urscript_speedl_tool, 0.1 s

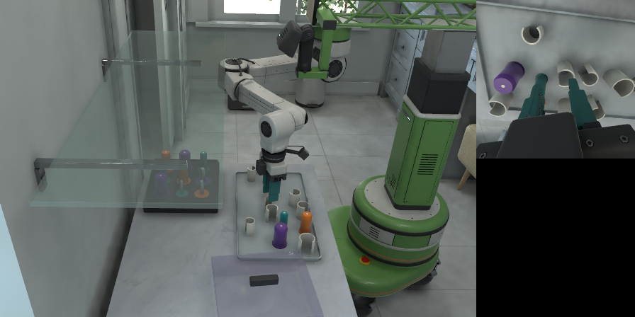R 119 806 1114, 0 100 0, -31 0 95, 36. Base. Camera 929, 1 53 85, 100 -3 0

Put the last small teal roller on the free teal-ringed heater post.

speedl(in_tool([-0.078, -0.094, 0.059, 0.00, 0.00, 0.00]), a=5)
rq_move(158)
set_base([0.000, 0.000, 0.00])
